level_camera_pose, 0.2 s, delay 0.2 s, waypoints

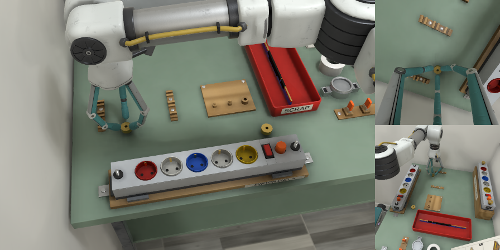R -146 618 465, 0 100 0, 5 0 -100, 22, tips 0 -19 198, 14 8 198, -15 8 198. Camera 645, -2 80 59, 100 2 0
R464654366500600500505500400022t500500500i500500500m500500500

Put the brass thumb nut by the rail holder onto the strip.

R464658367500600500505500400034t500495501i506503501m495503501
